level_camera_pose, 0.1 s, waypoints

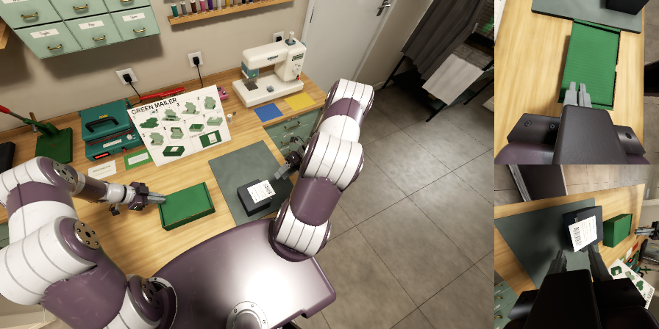R 143 716 398, -59 76 -28, -69 -65 -32, 44. L -357 756 311, 54 81 22, 40 -1 -92, 6. Base. Camera 869, 0 84 53, 100 0 0
R536679350441576472431435468044 L411689328554581522540499408006 B500500500

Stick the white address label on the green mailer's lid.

R533684347442576472431435468044 L411689328554581522540499408008 B500499500
